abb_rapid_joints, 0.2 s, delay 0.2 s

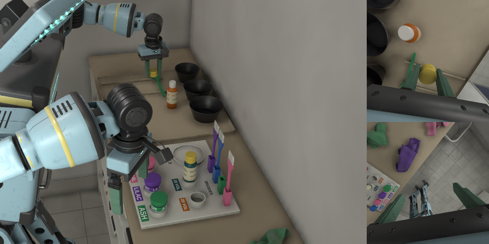R joints 8 120 26 102 -56 102 -132, 340 -439 441, 0 0 -100, -42 -91 0, 110. L joints 101 82 -97 89 90 -82 -66, 403 570 140, 1 0 -100, -96 -30 -1, 35. Torso joints 500. Base. Camera 369 -1248 1194, 7 81 -58, 100 -6 4
T_ROB_R: MoveAbsJ [8.0,120.1,25.7,101.7,-55.6,102.0,-131.7], vmax, fine, tool0;
T_ROB_R: g_MoveTo 110.0;
T_ROB_L: MoveAbsJ [101.2,82.0,-97.1,89.1,89.8,-82.0,-65.7], vmax, fine, tool0;
T_ROB_L: g_MoveTo 35.2;
Set_torso [500.5];
Set_base [0.0,0.0,0.0];

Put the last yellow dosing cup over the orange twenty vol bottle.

T_ROB_R: MoveAbsJ [8.0,120.1,25.6,101.7,-55.6,102.0,-131.7], vmax, fine, tool0;
T_ROB_L: MoveAbsJ [103.1,71.4,-93.9,84.5,90.4,-87.0,-60.2], vmax, fine, tool0;
T_ROB_L: g_MoveTo 32.3;
